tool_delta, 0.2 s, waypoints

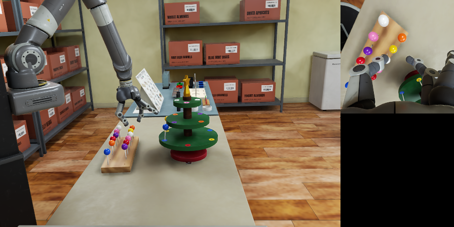R -207 437 1388, 7 100 6, 83 -9 55, 47, tips 0 -36 176, 30 124 157, 0 34 179, -30 123 159. Base. Camera 580, -1 28 96, 100 4 0

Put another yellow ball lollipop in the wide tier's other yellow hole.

R510490512503498506501t500500500i500500500m500500500r500502498 B500500500
